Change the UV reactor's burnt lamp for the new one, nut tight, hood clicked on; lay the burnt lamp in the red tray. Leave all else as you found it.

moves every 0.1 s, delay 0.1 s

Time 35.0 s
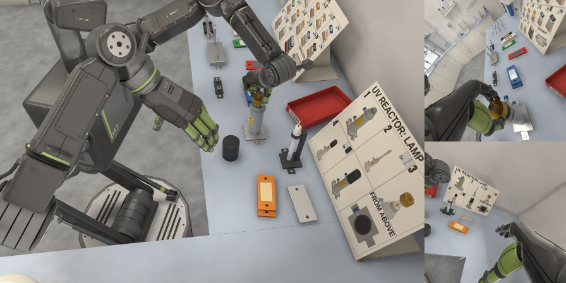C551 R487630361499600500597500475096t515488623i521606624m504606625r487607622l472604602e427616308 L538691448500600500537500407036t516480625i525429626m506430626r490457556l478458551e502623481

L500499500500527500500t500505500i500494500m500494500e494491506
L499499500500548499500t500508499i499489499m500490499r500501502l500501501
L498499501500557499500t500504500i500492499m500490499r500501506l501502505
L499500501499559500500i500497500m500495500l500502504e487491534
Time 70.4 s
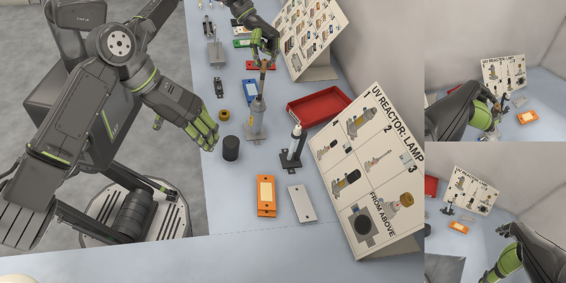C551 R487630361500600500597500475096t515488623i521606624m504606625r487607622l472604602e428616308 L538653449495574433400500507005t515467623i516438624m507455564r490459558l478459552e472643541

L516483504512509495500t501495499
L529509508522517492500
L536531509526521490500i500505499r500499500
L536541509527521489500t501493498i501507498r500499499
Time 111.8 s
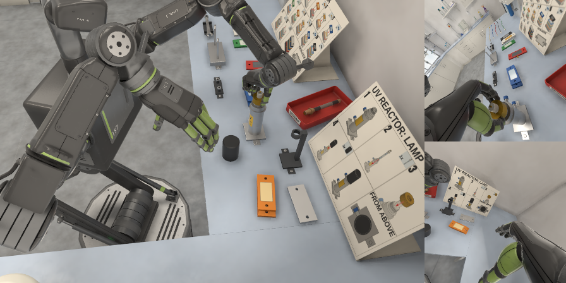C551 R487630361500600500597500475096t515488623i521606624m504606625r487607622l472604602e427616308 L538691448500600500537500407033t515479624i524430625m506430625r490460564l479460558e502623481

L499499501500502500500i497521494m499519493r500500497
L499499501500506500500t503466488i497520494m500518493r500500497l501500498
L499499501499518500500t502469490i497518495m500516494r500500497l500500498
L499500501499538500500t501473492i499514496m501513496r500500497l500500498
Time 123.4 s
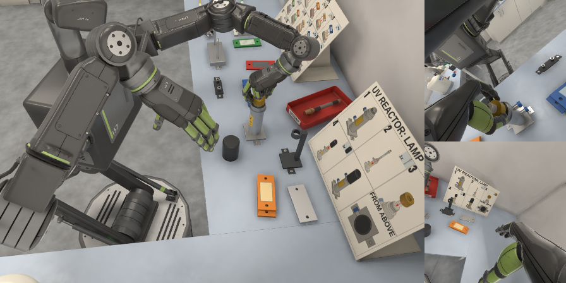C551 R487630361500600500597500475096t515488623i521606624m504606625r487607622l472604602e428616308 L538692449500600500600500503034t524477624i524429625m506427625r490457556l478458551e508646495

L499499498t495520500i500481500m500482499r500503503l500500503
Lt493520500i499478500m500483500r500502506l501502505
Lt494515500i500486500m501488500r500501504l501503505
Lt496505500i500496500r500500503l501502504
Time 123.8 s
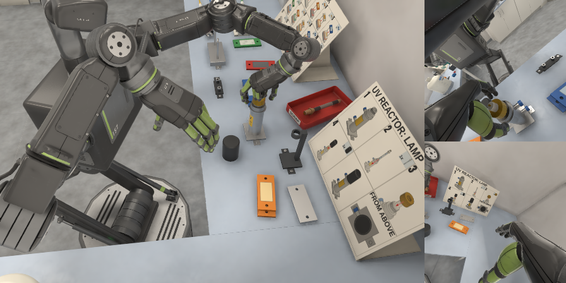C551 R487630361500600500597500475096t515488623i521606624m504606625r487607622l472604602e427616308 L538692448500600500600500503073t517496624i524408625m506410625r490460561l479460555e508646494

Li500502500r500500502l500500503
L499497501500499500500r500500502l500500502
L499491500500496500500r500500502l500500502
L499482500500492500500r500500502
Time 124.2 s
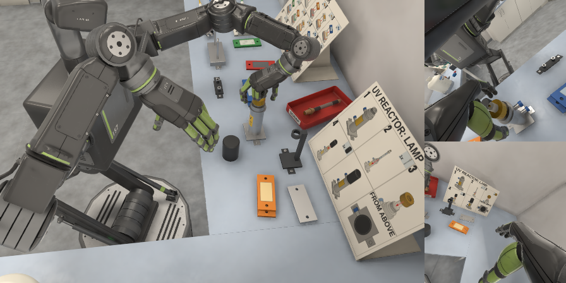C551 R487630361500600500597500475096t515488623i521606624m504606625r487607622l472604602e427616308 L538690448500600500600500506072t515497624i524410625m507409625r490460563l479461558e508645495

L498468500500484500500r500500502e495485505
L496460498500476500500r500500502e492481510
L490470490500467500500e490485519
L483486482500460500500e488492529
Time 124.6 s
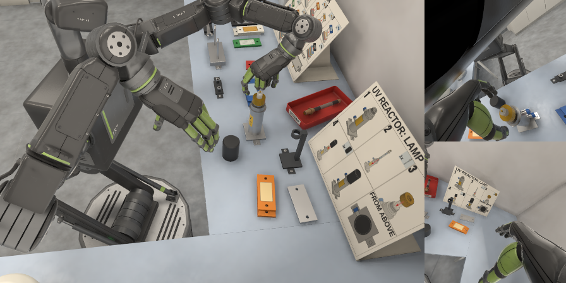C551 R487630361500600500597500475096t515488623i521606624m504606625r487607622l472604602e427616308 L536677446500600500591500540072t515497624i524410625m507409625r490460565l479461559e505638500

L478504476500458501500e485498535
L475515472499457501500e483499535
L473520470499457500500
L473522470500457500500
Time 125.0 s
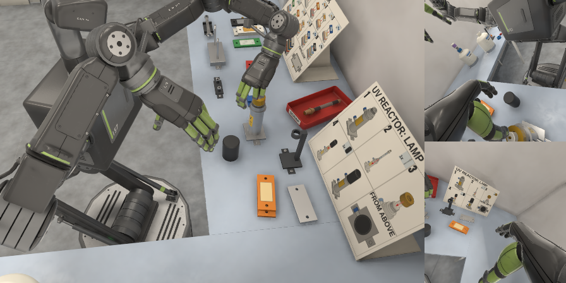C551 R487630361499600500597501475096t515488623i521606624m504606625r487607622l472604602e427616308 L526682435500600501549499587072t515497624i524410625m507409625r490460566l479461559e497637514

L474523471500457500500e485490517
L477525474499459500500e486482508
L483530481499464500500e490479500
L489536488499468500500e494476490
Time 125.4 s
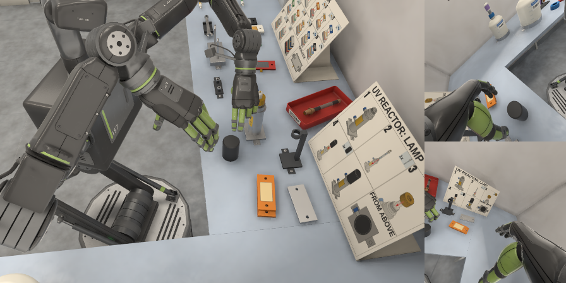C551 R487630361499600500597500475096t515488623i521606624m504606625r487607622l472604602e428616308 L518694424499600501490499600072t515497624i524410625m507409625r490460566l479461559e492631517

L494535494499478499500e499484488
L496530499499489499500e504499492
L498520501e506508498
L499509501e504509501
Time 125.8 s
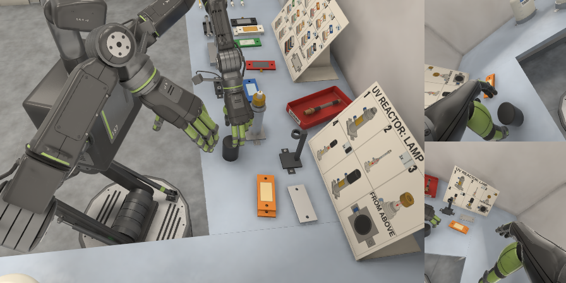C551 R487630361500600500597500475096t515488623i521606624m504606625r487607622l472604602e428616308 L516706423500600500470500595072t515497624i524410625m507409625r490460566l479461559e493628514

L499502500500500500500e502506503
Le502507503
hold
hold
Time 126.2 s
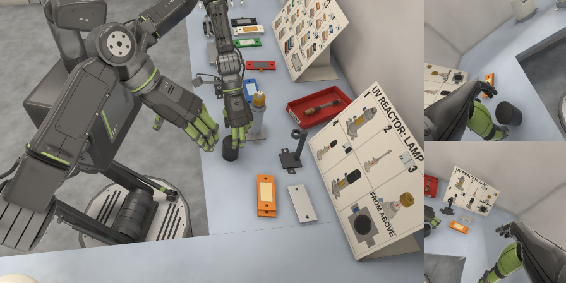C551 R487630361500600500597500475096t515488623i521606624m504606625r487607622l472604602e428616308 L516707422500600500469500595072t515497624i524410625m507409625r490460566l479461559e494631515

L499505501
L499510501e504510502
L499516501e507519503
L499520502e507521503
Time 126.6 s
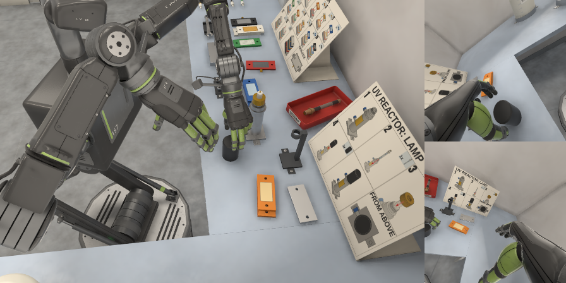C551 R487630361500600500597500475096t515488623i521606624m504606625r487607622l472604602e428616308 L516711423500600500470500595072t515497624i524410625m507409625r490460566l479461559e496635515

L500521502e507521502
L499519500e506520503
L499512500e504516502
L499505501e501511504
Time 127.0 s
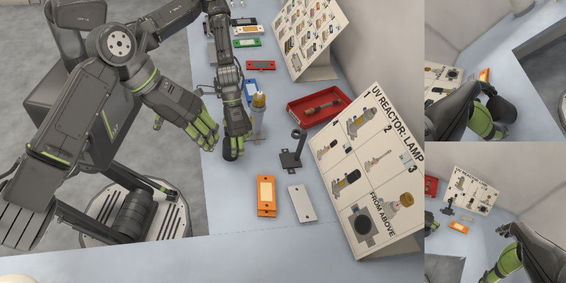C551 R487630361500600500597500475096t515488623i521606624m504606625r487607622l472604602e428616308 L516720423500600500470500595072t515497624i524410625m507409625r490460566l479461559e498643516

L500501501e500505502
Le500502501
hold
hold
hold
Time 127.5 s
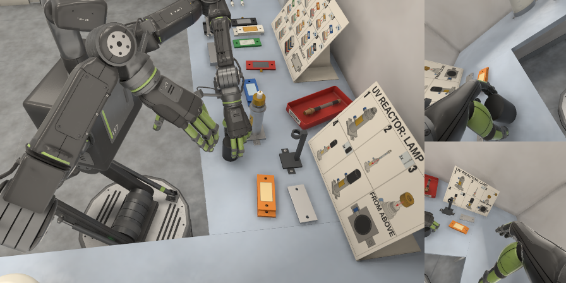C551 R487630361500600500597500475096t515488623i521606624m504606625r487607622l472604602e428616308 L516720423500600500470500595072t515497624i524410625m507409625r490460566l479461559e498645517

L498499499t500494500i500506500m500505500
L498499498
Lt500494500i500506500m500505500
Li500502500m500501500
Lt500489500i500506500m500505500r500500499l500500499
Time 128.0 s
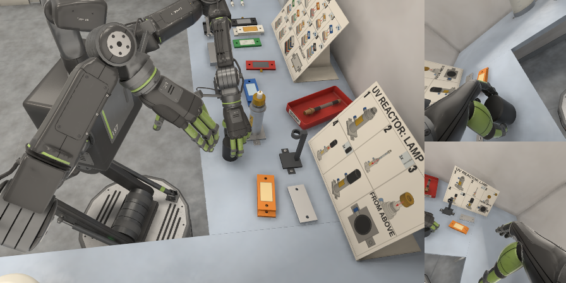C551 R487630361500600500597500475096t515488623i521606624m504606625r487607622l472604602e428616308 L516720422500600500470500595060t515491624i524416625m506414625r490460566l479461559e499645516

Lt500496500i500502500m500502500r500500501l500500501
Lt500497500i500504500m500504500
Lt500502500i500501500m500512500r500500501
Li500501500
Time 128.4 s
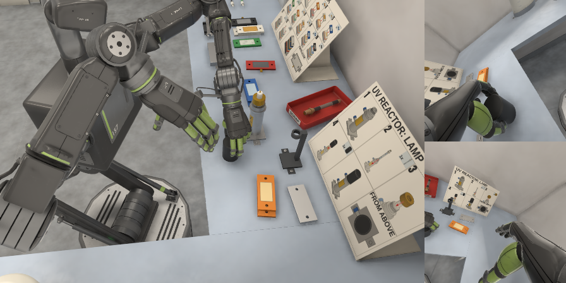C551 R487630361500600500597500475096t515488623i521606624m504606625r487607622l472604602e428616308 L516720422500600500470500595053t515487624i524419625m506420625r490460566l478461560e499645516

Lm500509500
Lt501481498i499507500m500502499r500500498l501500498
Lt502464492i499515498m499508496r500500497
L499498500t503454486i498520496m499515494l501500497
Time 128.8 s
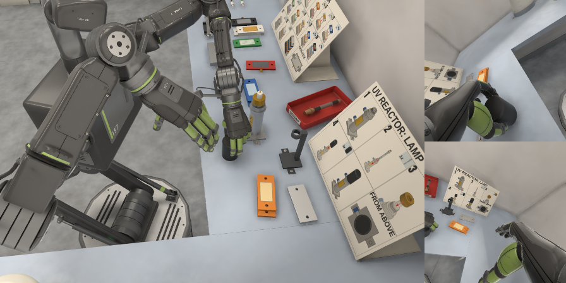C551 R487630361500600500597500475096t515488623i521606624m504606625r487607622l472604602e428616308 L516720423500600500470500595049t516485624i523421625m506422626r490460565l479461559e498645516

L499492500t503460487m499519493r500500497
L499482500t504460487i498523495m500522493r500500497l500500497
L499467500r500500497
L499453500r500500497l500500498
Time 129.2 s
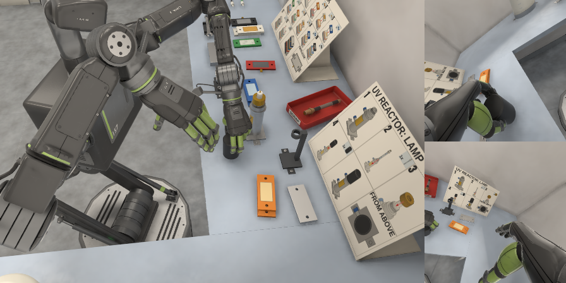C551 R487630361499600500597500475096t515488623i521606624m504606625r487607622l472604602e428616308 L516712422500600500469500595047t515484624i524421625m506422625r490460561l479461555e497642518

L499447501500501500500t503459486r500500497l500499498e489481505
L500445502e488480505
L504445506r500499497l500499498e488484506
L510447513500501500500e489490508
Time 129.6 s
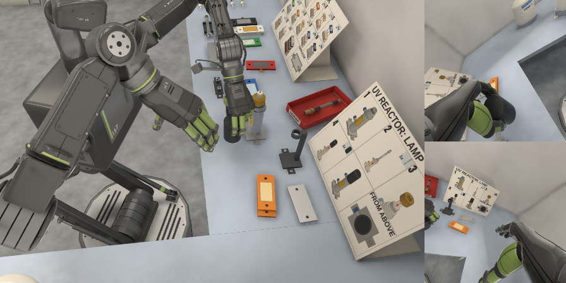C551 R487630361500600500597500475096t515488623i521606624m504606625r487607622l472604602e428616308 L517689424500600500470500595047t515484624i524421625m506422625r490460558l479460553e491634521

L520456524
L529465534500501500500r499499499l500499498
L534472539501501500500
L534475539501501500500
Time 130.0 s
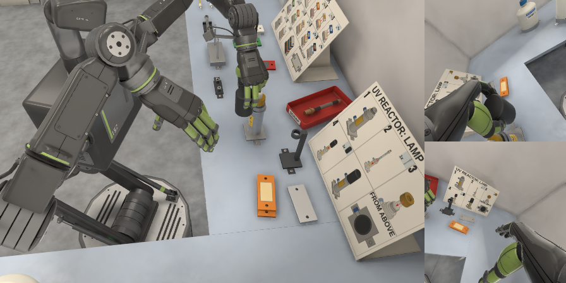C551 R487630361500600500597500475096t515488623i521606624m504606625r487607622l472604602e428616308 L528673437500600500471500596047t515484624i524421625m506422625r490459557l478459551e487636526

L528480532500501500500t504459486r500498499e496502505
L520485523e497499502
L510491512
L502496504
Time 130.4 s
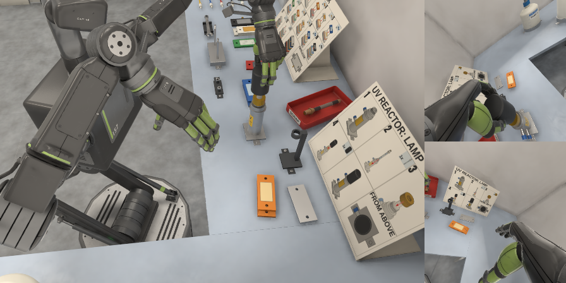C551 R487630361499600500597500475096t515488623i521606624m504606625r487607622l472604602e428616308 L538666448499600499472500596047t515484624i524421625m506422625r490457556l478458551e486636528

hold
L500499500
hold
L499499500
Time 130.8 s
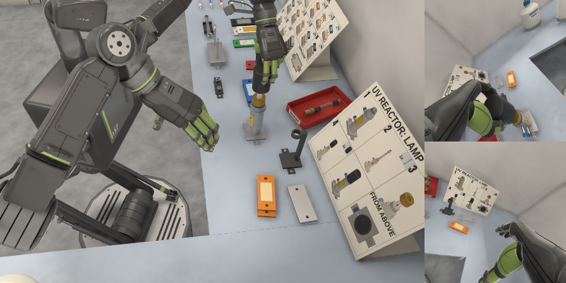C551 R487630361500600500597500475096t515488623i521606624m504606625r487607622l472604602e428616308 L538666448500600500472500596047t515484624i524421625m506422625r490457556l478458551e486636527

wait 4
L499498499
hold
hold
hold
L499507501500500501500
L499515501
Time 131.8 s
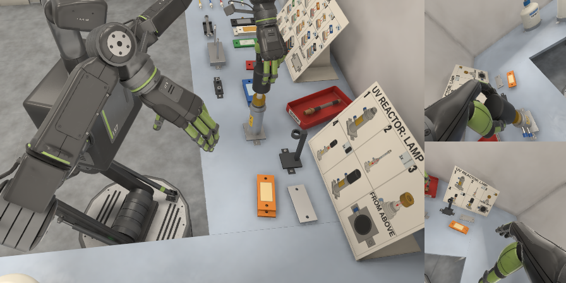C551 R487630361500600500597500475096t515488623i521606624m504606625r487607622l472604602e428616308 L538667448499600500472500596047t515484624i524421625m506422625r490457556l478458551e487637528

L500521502499500502500
L499524501
L499525500
L499523500
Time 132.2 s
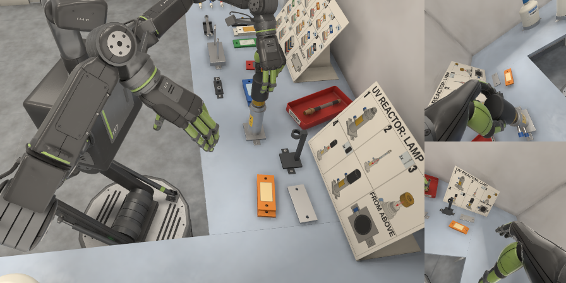C551 R487630361500600500597500475096t515488623i521606624m504606625r487607622l472604602e428616308 L538678449497600499472500596047t515484624i524421625m506422625r490457556l478458551e487641529

L499518500e499504503
L499513500
L498511500
L498512500
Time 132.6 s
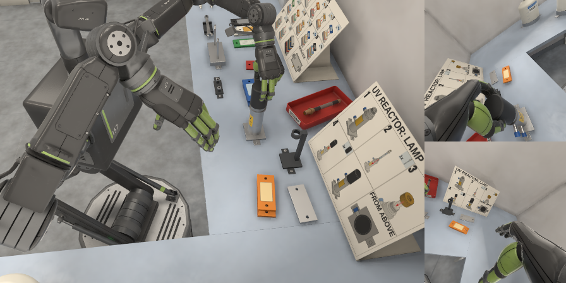C551 R487630361500600500597500475096t515488623i521606624m504606625r487607622l472604602e428616308 L538685449497600499472500596047t515484624i524421625m506422625r490457556l478458551e487643530

L499512500
L499511500
L499514500
L499517500
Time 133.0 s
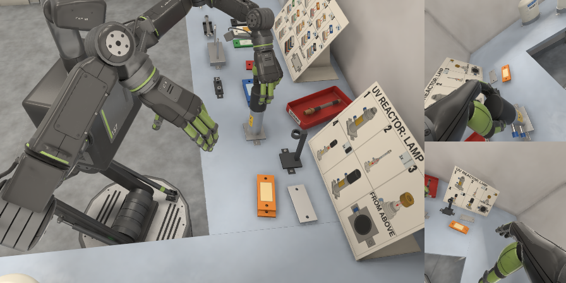C551 R486630361500600500597500475096t515488623i521606624m504606625r487607622l472604602e428616308 L538688448498600498472501596047t515484624i524422625m506422625r490457556l478458551e487645531

L499517500
hold
hold
L499510501
L499504501
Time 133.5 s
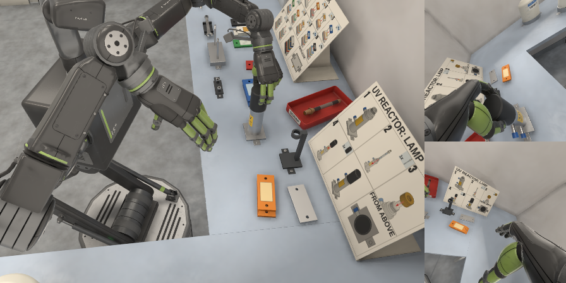C551 R486630361500600500597500475096t515488623i521606624m504606625r487607622l472604602e428616308 L538688448499600498472502596047t514485624i524422625m506423624r490457556l478458551e487645531

L499499501
L499494501
L499494500
L499494500
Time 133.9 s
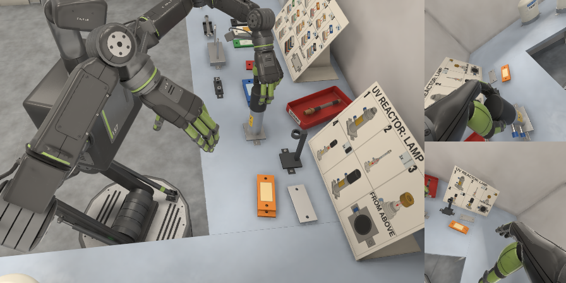C551 R487630361499600500597501475096t515488623i521606624m504606625r487607622l472604602e427616308 L538688448497600499473500596047t515485624i524422625m506422625r490457556l478458551e487645531

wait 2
L499497500t502468492i498516498m500516496
L499499499t501489499i499506500m500506499e500497499
Lt500501500i500499500m500499500e500495498
Lt500503500i500497500m500497500
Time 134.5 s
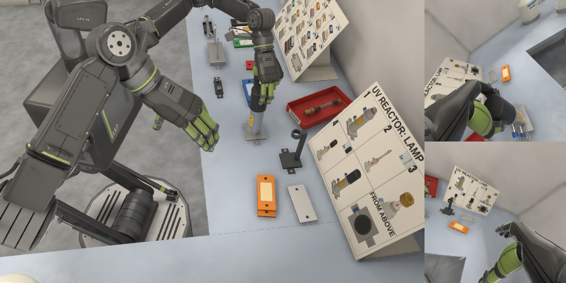C551 R487630361500600500597500475096t515488623i521606624m504606625r487607622l472604602e427616308 L538688448497600498472501596049t515486624i524421626m506422625r490457556l478458551e487644530

Lt500504500i500495500m500495500
L499497500t500516499i500483500m500483500r500502504l500501504
L498492500t500517499i500485500l500501503
L498485500t500511500i500491500m500490500r500502507l501502506
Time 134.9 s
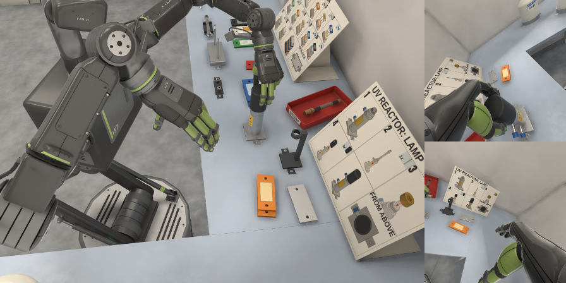C551 R487630361500600500597500475096t515488623i521606624m504606625r487607622l472604602e428616308 L538687448497600499472500596070t515496624i524410626m506411626r490458558l478459552e487643530

L499473500t500502500r500500504l500500503
L497462500i500501500r500500504l500500503
L488458502t500498500r500500502l500500502
L480458505r500500502e490486504
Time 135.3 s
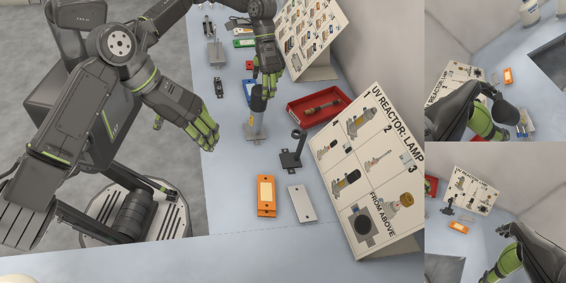C551 R487630361499600500597500475096t515488623i521606624m504606625r487607622l472604602e428616308 L537674448497600499472500596081t515502624i524405626m506405625r490459563l478460557e486639530

L472462507r500500502e486488508
L467467508500501500500l501500501e485493510
L471475507r500501501
L479482505r500501501
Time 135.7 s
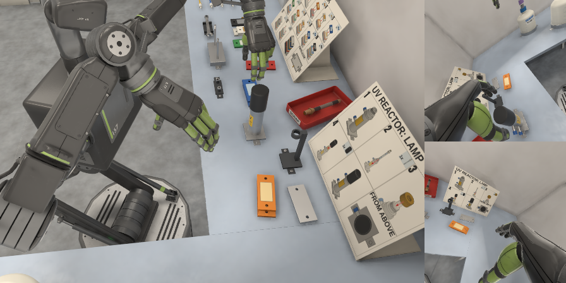C551 R487630361500600500597500475096t515488623i521606624m504606625r487607622l472604602e428616308 L525659451498600499473501596081t515501624i524406626m506405625r490459565l479460558e480636533

L488489502l500501501
hold
L499498500
hold
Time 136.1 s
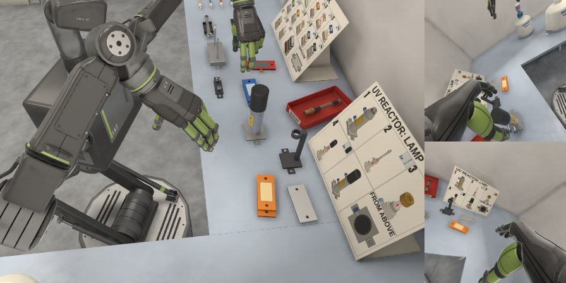C551 R487630361500600500597500475096t515488623i521606624m504606625r487607622l472604602e428616308 L521655453497600499473500596081t515501624i524406626m506405625r490460566l479461559e479636534

hold
hold
hold
hold
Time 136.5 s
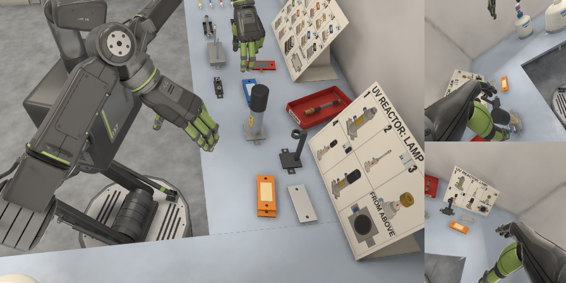C551 R487630361500600500597500475096t515488623i521606624m504606625r487607622l472604602e428616308 L521655453497600499473500596081t515501624i524406626m506405625r490460566l479461560e479636534

hold
hold
hold
hold
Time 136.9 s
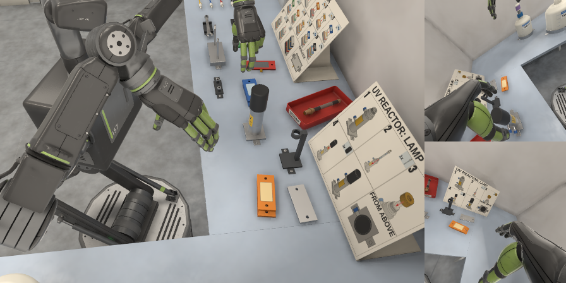C551 R487630361500600500597500475096t515488623i521606624m504606625r487607622l472604602e428616308 L521655453497600499473500596081t515501624i524406626m506405625r490460566l479461560e479636534

done
